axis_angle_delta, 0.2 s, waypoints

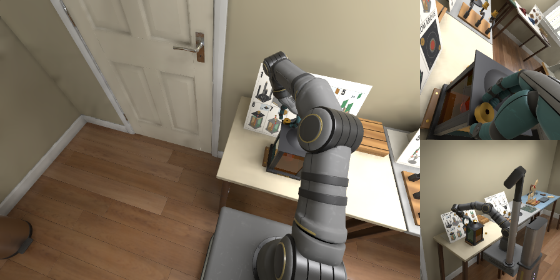R 529 30 196, 0 0 -100, -49 -87 0, 33, tips 12 16 105, 19 62 106, 5 62 105. Base. Head 16 56. Camera 9 179 748, 54 15 -83, 28 -96 0

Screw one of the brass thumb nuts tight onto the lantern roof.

position: -0.1 0.0 0.1; rotation: 0.00 0.00 1.00 32.0; gripper: 3.4; thumb: 0.0 -0.1 0.0; index: 0.0 0.0 0.0; middle: 0.0 0.1 0.0
base: 0.0 0.0 0.0
head: -0.1 0.0
